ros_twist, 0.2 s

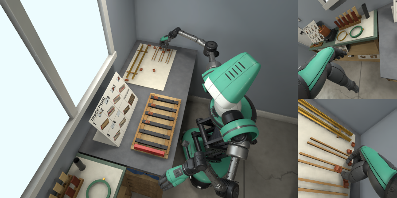R 322 -812 869, -3 -1 -100, 80 -60 -2, 16, tips 15 25 125, 15 69 125, 6 43 74, -10 40 66, -21 39 59. L 515 386 1026, 1 -1 -100, -99 -17 -1, 96, tips 15 12 123, 21 -106 124, 4 -106 125, -13 -107 122, -28 -104 102. Base. Camera 662 646 2046, -8 -60 -80, -99 14 0

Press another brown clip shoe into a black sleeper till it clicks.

right_twist: {linear: {x: 0.002, y: 0.005, z: -0.078}, angular: {x: 0.00, y: 0.00, z: 0.03}}
right_gripper: {position: 0.016}
right_thumb: {thumb_x: 0.000, thumb_y: 0.000, thumb_z: 0.000}
right_index: {index_x: 0.000, index_y: 0.000, index_z: 0.000}
right_middle: {middle_x: 0.000, middle_y: 0.000, middle_z: 0.000}
right_ring: {ring_x: 0.000, ring_y: 0.000, ring_z: 0.000}
right_little: {little_x: 0.000, little_y: 0.000, little_z: 0.000}
left_twist: {linear: {x: 0.000, y: 0.000, z: 0.000}, angular: {x: 0.00, y: 0.00, z: 0.00}}
left_gripper: {position: 0.096}
left_thumb: {thumb_x: 0.000, thumb_y: 0.000, thumb_z: 0.000}
left_index: {index_x: 0.000, index_y: 0.000, index_z: 0.000}
left_middle: {middle_x: 0.000, middle_y: 0.000, middle_z: 0.000}
left_ring: {ring_x: 0.000, ring_y: 0.000, ring_z: 0.000}
left_little: {little_x: 0.000, little_y: 0.000, little_z: 0.000}
cmd_vel: {linear: {x: 0.000, y: 0.000}, angular: {z: 0.00}}
